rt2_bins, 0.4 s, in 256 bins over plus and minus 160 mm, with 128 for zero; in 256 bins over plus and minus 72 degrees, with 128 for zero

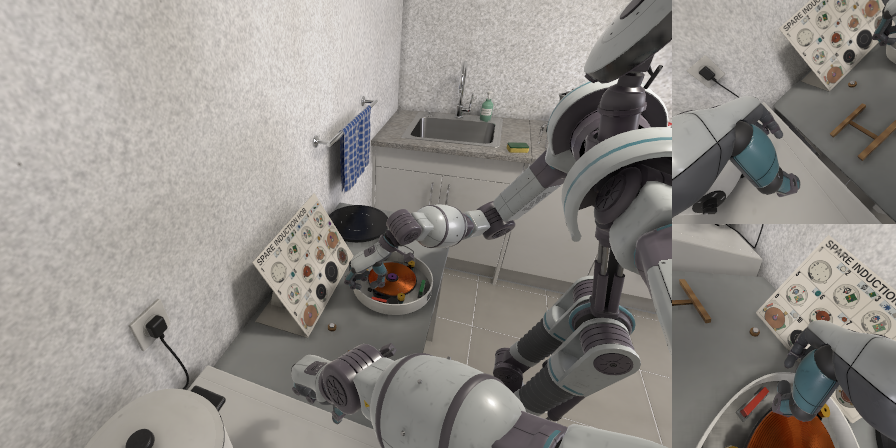R 566 39 852, 1 0 -100, 92 40 1, 14, tips 24 33 133, 26 81 135, 9 54 92. L 522 501 954, 0 0 -100, -95 31 0, 50, tips 21 -10 153, 21 -106 155, 8 -54 93. Base. Camera 301 879 1702, 33 -76 -56, -93 -37 -4

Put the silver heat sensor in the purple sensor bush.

0 161 189 125 127 128 139 226 128 129 128 128 129 128 128 128 128 128 128 128 128 128 128 149 128 128 128 128 128 128 128 128 128 128 128 128
